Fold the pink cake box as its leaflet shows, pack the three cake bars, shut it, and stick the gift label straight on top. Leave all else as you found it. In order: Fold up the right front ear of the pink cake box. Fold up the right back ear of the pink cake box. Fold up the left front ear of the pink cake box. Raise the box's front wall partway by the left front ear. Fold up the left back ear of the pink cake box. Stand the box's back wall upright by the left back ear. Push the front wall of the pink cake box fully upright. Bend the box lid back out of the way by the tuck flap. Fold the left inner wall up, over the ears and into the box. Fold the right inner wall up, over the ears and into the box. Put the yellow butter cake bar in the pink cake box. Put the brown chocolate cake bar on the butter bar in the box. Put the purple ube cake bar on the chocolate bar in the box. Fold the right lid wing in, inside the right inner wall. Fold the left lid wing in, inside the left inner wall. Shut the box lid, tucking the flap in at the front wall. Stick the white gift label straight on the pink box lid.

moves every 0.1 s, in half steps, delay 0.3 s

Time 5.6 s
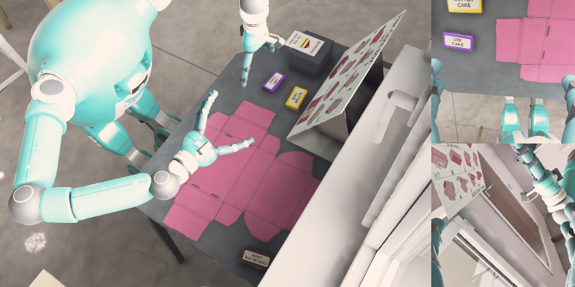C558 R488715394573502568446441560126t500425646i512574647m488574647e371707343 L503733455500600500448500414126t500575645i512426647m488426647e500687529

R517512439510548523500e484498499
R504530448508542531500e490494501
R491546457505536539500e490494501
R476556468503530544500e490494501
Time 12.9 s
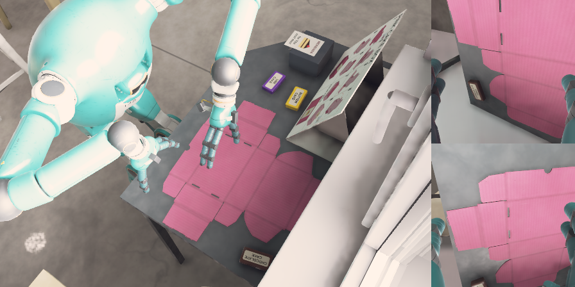C558 R433753387511598518551478583126t500425646i512574647m488574647e359702343 L477756400490590458554540574126t500575645i512426647m488426647e498690497

L502492530525504494500e495504484
L502492528523504494500e497504490
L502490528519504493500e497502490
L502488524516504495500e497502490
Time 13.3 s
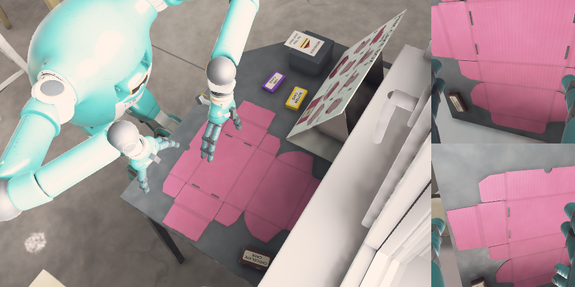C558 R433753387511598518551478583126t500425646i512574647m488574647e359702343 L478755408494597477559521578126t500575645i512426647m488426647e497691493

L502490522516504497500e497504490
L501492518514504497500e498504494
L501492514510502497500e498502494
L501492512508500497500e498500496
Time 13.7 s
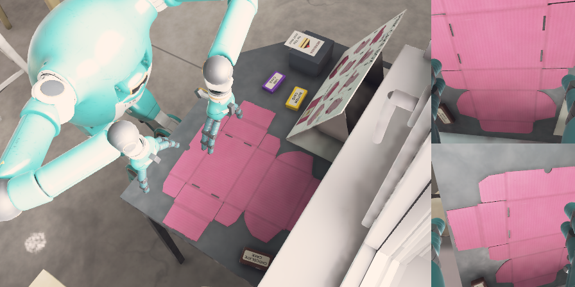C558 R433753387511598518551478583126t500425646i512574647m488574647e359702343 L478752414498600491562508578126t500575645i512426647m488426647e496692492

L501496510506500498500e498500496
L502498504504502500500e500504498
L502498502
hold
